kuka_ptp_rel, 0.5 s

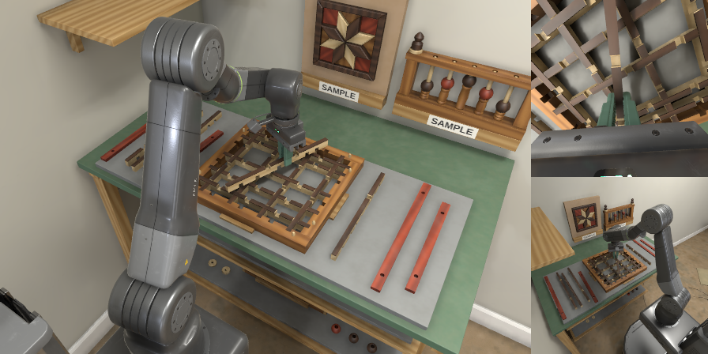R joints -10 37 81 -1 61 -144, 582 24 912, 2 -2 -100, 43 90 -1, 11. Torso joints 395. Base. Camera -165 -384 1661, 61 39 -69, 53 -85 -1

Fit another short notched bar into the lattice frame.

PTP_REL {A1 -2.78, A2 2.06, A3 -0.23, A4 0.54, A5 -2.28, A6 -19.78}
GRIP(0.0)
